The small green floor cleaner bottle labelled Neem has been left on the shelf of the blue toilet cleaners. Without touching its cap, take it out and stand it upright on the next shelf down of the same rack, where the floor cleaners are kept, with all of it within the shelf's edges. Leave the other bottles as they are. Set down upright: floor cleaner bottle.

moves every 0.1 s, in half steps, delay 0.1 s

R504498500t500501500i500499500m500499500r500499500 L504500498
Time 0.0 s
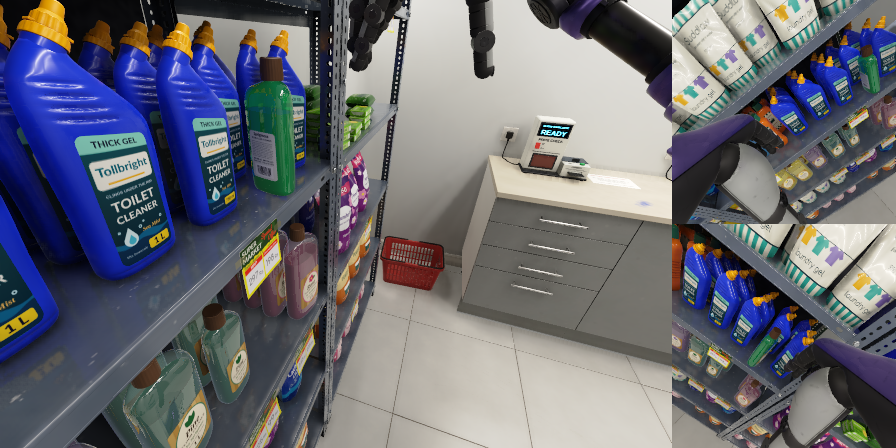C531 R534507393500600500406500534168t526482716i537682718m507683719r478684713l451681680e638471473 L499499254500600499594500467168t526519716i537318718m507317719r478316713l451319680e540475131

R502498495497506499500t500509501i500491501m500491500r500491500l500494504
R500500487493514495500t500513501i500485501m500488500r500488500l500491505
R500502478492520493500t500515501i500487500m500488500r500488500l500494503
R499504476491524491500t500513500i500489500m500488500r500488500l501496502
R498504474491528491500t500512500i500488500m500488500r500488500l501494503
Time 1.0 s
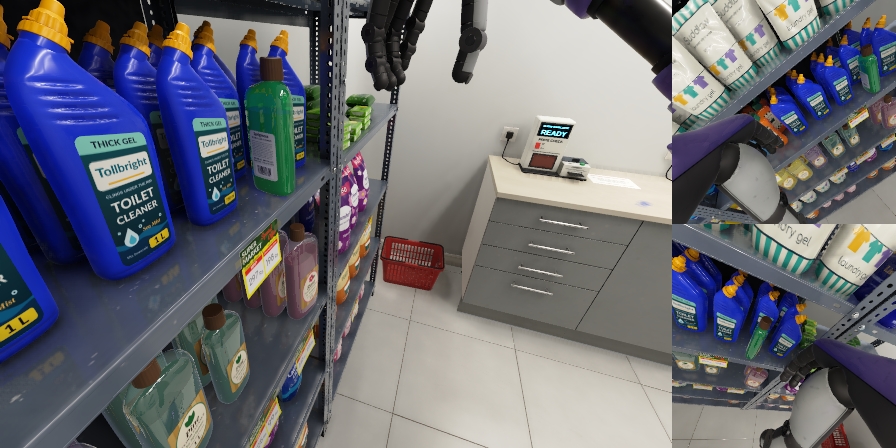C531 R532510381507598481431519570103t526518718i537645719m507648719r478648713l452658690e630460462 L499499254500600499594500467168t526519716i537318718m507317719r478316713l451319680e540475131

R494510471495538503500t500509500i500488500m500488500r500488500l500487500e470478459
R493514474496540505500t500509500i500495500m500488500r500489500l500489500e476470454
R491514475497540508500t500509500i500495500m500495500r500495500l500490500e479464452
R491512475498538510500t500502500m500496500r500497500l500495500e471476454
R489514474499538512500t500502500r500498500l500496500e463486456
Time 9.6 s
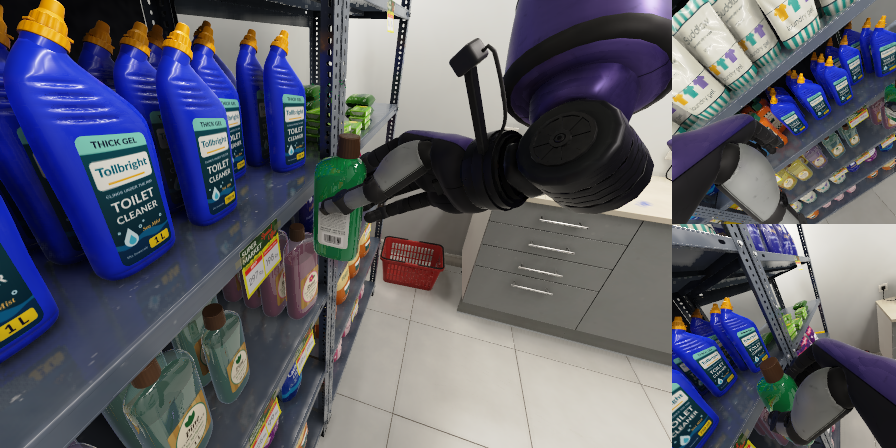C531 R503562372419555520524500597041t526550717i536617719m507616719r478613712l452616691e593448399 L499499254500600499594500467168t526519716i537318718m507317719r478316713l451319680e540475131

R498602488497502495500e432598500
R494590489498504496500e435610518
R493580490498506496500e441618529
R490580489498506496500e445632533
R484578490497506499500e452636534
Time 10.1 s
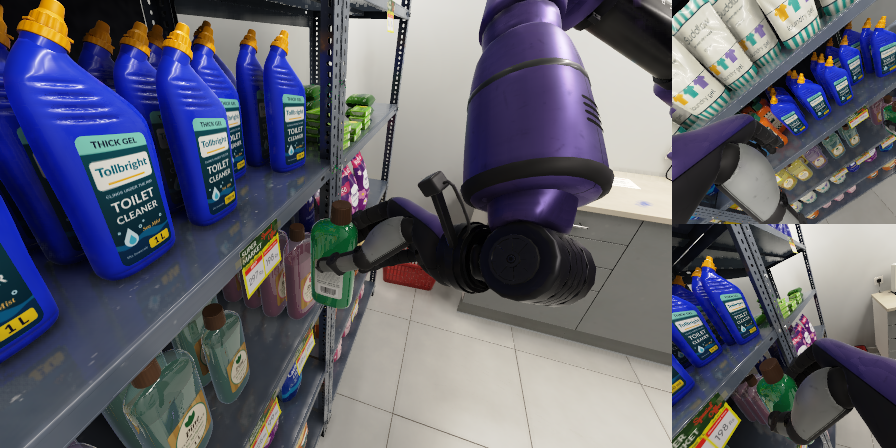C531 R501589369421557523527499596041t526550717i536616719m507617719r478613712l452616691e576473397 L499499254500600500594500467168t526519716i537318718m507317719r478316713l451319680e540476131

R476580492498506501500e460632523
R466576495499508503500e468632521
R461574498497508504500e475642522
R452572503497510504500e484646526
R441570508497510504500e492648520
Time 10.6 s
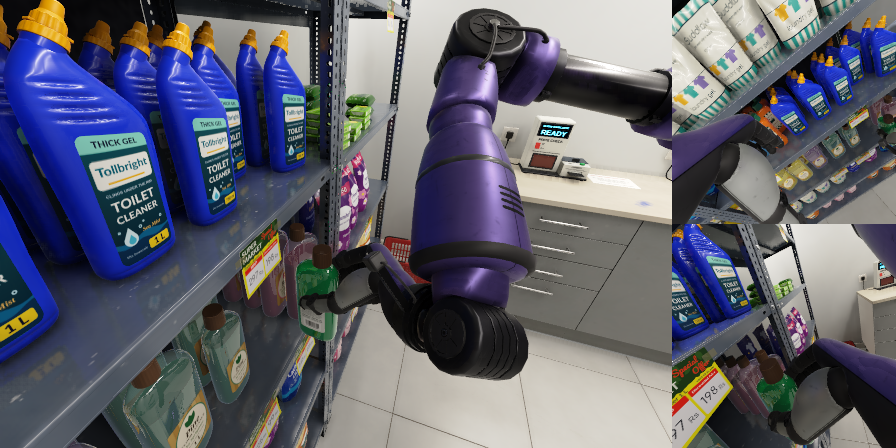C531 R492612368424558530536499593041t526550717i536616719m507616719r478613712l452616691e565508401 L499499254500600500594500467168t526519716i537318718m507317719r478316713l451319680e540476131

R435560514497506504500e499626512
R434552521497502504500e503600505
R433524528e505564506
R445516529498494505500e506542511
R455510526e507534512
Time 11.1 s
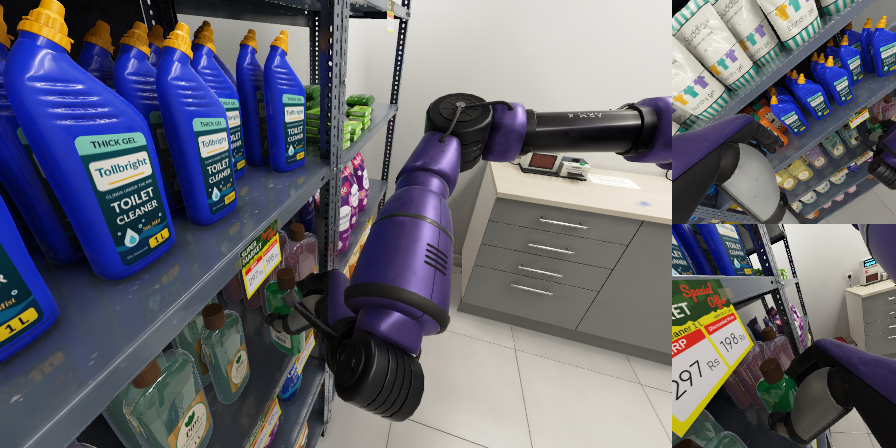C531 R474628373429559538546498589041t525549717i536616719m507617719r478614712l452615691e564538401 L498499254500600500594500467168t526519716i537318718m507317719r478316713l451319680e540475131

R466514520e504532507
R479510511e503522501
hold
R501488497
hold
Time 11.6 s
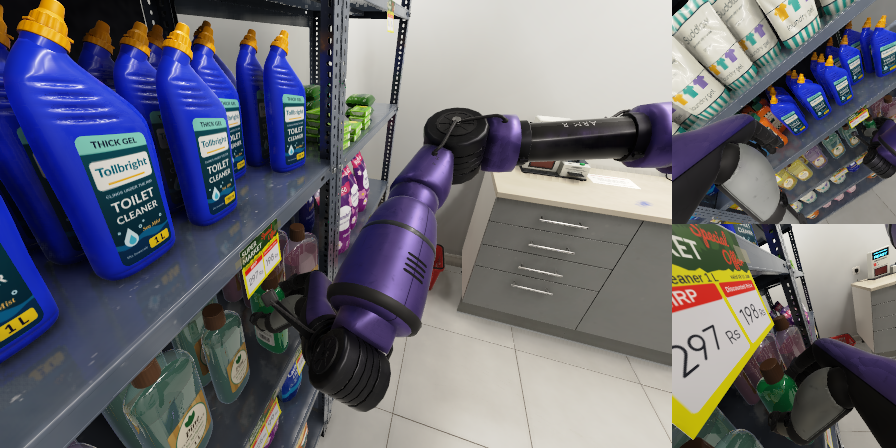C531 R465632378426557536544499590041t525549717i536616719m507617719r478614713l452615691e565543403 L498499254500600500594500467168t526519716i537318718m507317719r478316713l451319680e540475131

hold
hold
Rt503527493m501492498
R504492500
hold
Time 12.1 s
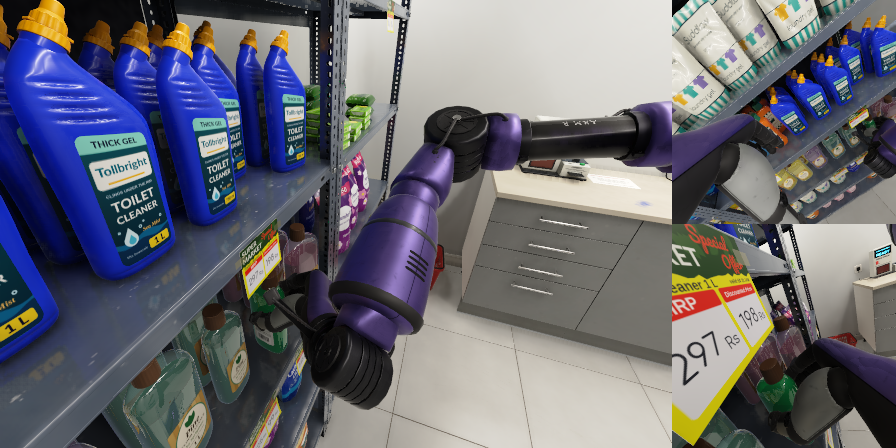C531 R465632378426557535543500590041t525550717i536616719m507617719r478614713l452615691e566543403 L498499254500600499594500467168t526519716i537318718m507317719r478316713l451319680e540475131

hold
hold
R504496498
R504500498
R504504498
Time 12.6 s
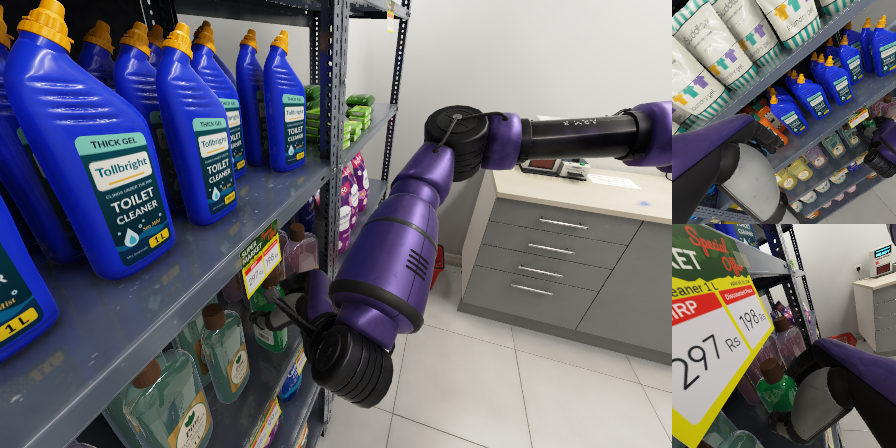C531 R465632378426557535543500590041t526550717i536616719m507616719r478614713l452615691e566543404 L498499254500600499594500467168t526519716i537318718m507317719r478316713l451319680e540475131

R504508498
R504508498
R504506500e501526493
R504504500e503530496
R504506500e503530494
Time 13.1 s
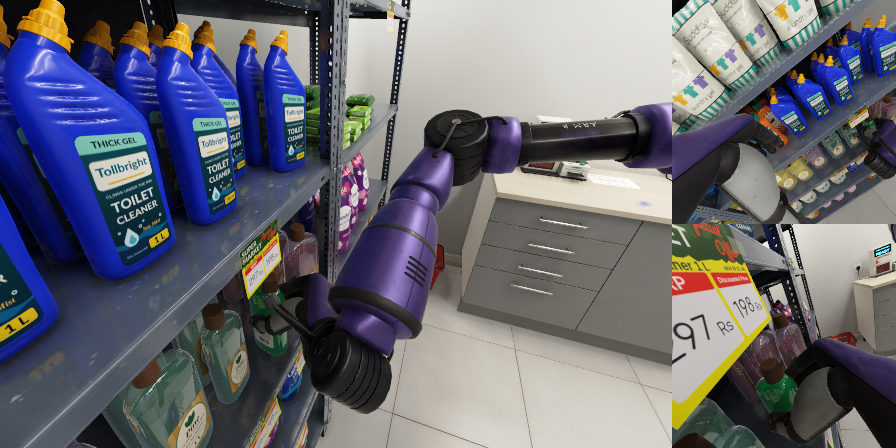C531 R465635378426557536543500590041t526550717i536616719m507616719r478614713l452615691e566545403 L498499254500600499594500467168t526519716i537318718m507317719r478316713l451319680e540476131

R504494500e497506490 L504498498
hold
R502496499
hold
hold
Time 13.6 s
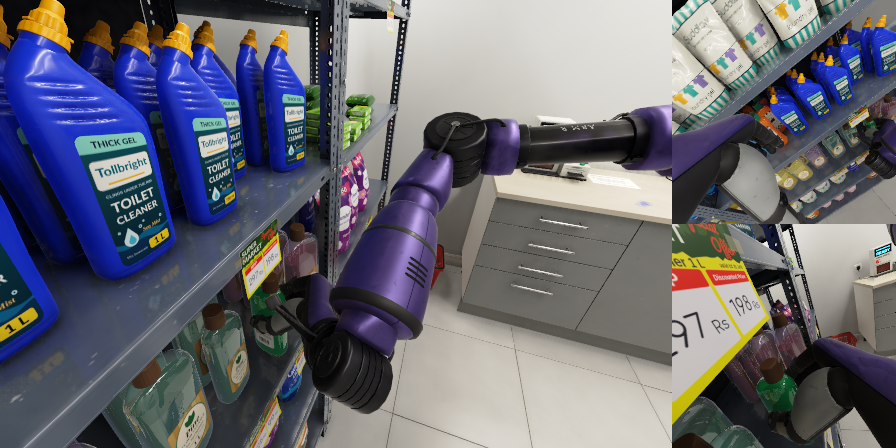C531 R465635378426557535543500590041t526549717i537616719m507616719r479613712l452615691e566546404 L498499254500600500594500467168t526519716i537318718m507317719r478316713l451319680e540476131

hold
R504498498t502520495i500488497m500494498r500498500
R505498497t501507498i500496499m500498499r500499500
Rt500499500i500501500m500501500r500501500l500501500 L504498500
R508496498t500498500i500502500m500502500r500502500l500503500
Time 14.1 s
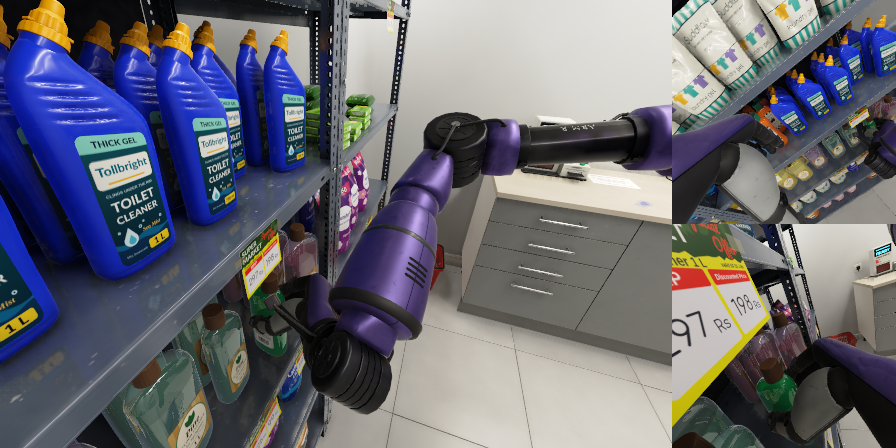C531 R465635378426557535543500590042t526549718i537617719m507617719r478614713l452615691e566546403 L498499254500600499594500467168t526519716i537318718m507317719r478316713l451319680e540476131

Rt500498500i500503500m500503500r500503500l500504500
R511498494t500497500i500504500m500504500r500504500l500505500
R534498482t500488500i500510500m500510500r500513500l500515500
R560496468t500488500i500508500m500508500e498504488
R581494460t500493500i500504500e497504486
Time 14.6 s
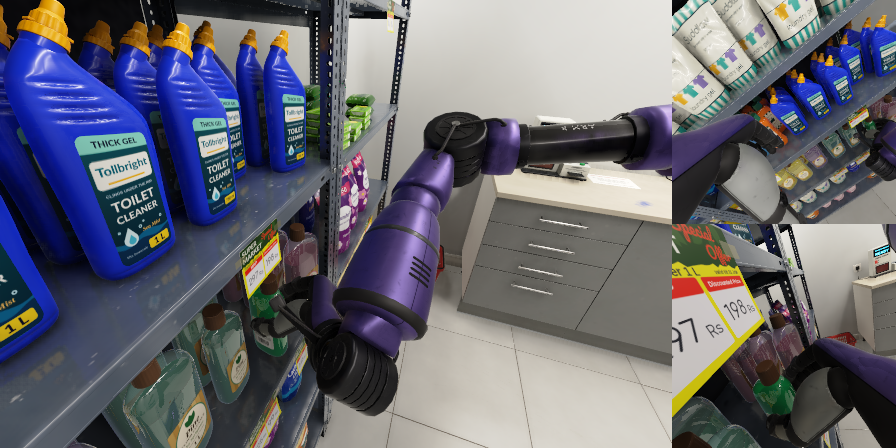C531 R469635376426557535543500590056t526541718i537624720m507624719r478621713l452625692e566546404 L498499254500600500594500467168t526519716i537318718m507317719r478316713l451319680e540476131

R587494454t500499500r500502500e496502484
R587498454t500502500e491482473
R574496461e486462460
R544494477e489474467
R516496492
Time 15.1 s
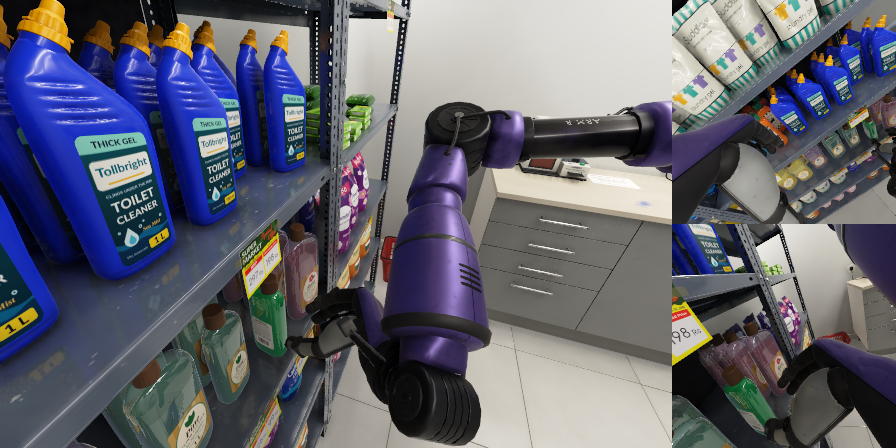C531 R490634365424556534541501591066t526535718i537628720m507628719r478629713l452633691e564540400 L498499254500600499594500467168t526519716i537318718m507317719r478316713l451319680e540476131

hold
hold
hold
hold
R505498497
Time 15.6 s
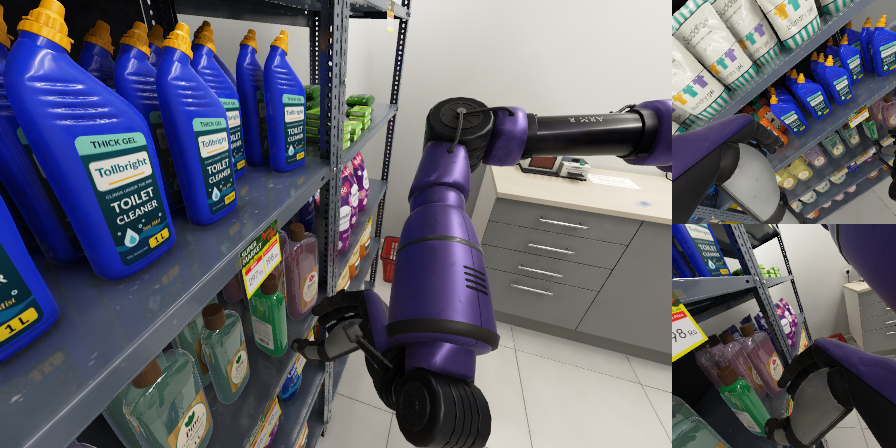C531 R492633364426557535543500590066t526536718i537628720m507628719r478629713l452633691e564538399 L498499254500600499594500467168t526519716i537318718m507317719r478316713l451319680e540476131

R505498497
hold
hold
hold
hold
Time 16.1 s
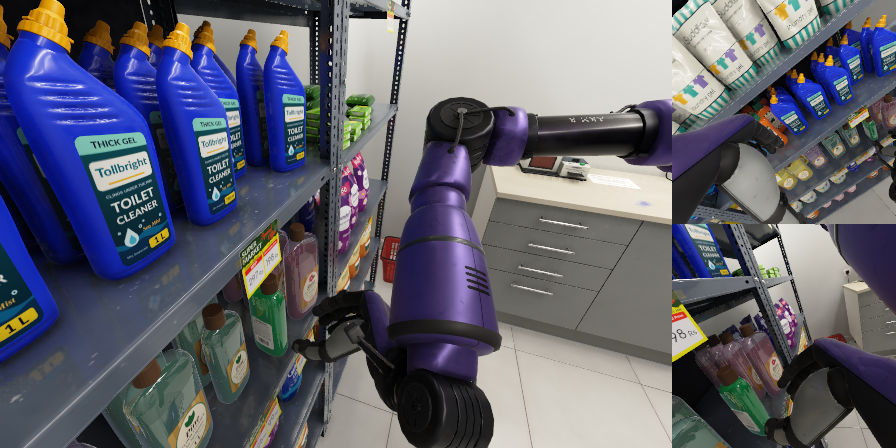C531 R492633364426557535543500590066t526536718i537628720m507628719r478629713l452633691e564538398 L498499254500600499594500467168t526519716i537318718m507317719r478316713l451319680e540476131

hold
hold
hold
hold
hold
